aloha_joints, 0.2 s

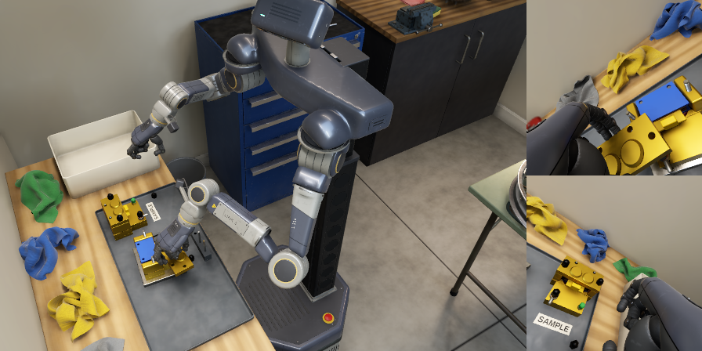R joints 83 51 -86 128 33 -87 41, 413 -276 206, 1 0 -100, 99 -17 1, 25, tips 16 19 107, 16 75 108, 6 43 74, -10 40 66, -21 39 60. L joints 32 43 -84 105 11 -90 64, 468 67 128, -1 1 -100, -100 -8 1, 52, tips 15 -12 125, 23 -79 126, 6 -79 125, -10 -42 57, -22 -41 51. Torso joints 645. Base. Camera 638 915 1272, -34 -62 -71, -88 48 0
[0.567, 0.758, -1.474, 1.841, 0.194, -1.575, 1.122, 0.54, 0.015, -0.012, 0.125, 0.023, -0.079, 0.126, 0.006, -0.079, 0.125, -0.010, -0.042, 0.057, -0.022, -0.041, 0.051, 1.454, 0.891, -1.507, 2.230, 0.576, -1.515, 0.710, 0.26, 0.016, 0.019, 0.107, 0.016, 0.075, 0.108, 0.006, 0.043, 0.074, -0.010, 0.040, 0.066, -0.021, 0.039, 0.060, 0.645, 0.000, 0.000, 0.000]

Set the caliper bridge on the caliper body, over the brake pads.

[0.368, 0.861, -1.350, 1.702, 0.287, -1.534, 1.087, 0.38, 0.018, -0.048, 0.115, 0.022, -0.061, 0.122, 0.005, -0.060, 0.120, -0.010, -0.042, 0.056, -0.021, -0.041, 0.051, 1.455, 0.891, -1.506, 2.231, 0.578, -1.515, 0.710, 0.26, 0.016, 0.019, 0.107, 0.016, 0.075, 0.108, 0.006, 0.043, 0.074, -0.010, 0.040, 0.066, -0.021, 0.039, 0.060, 0.645, 0.000, 0.000, 0.000]
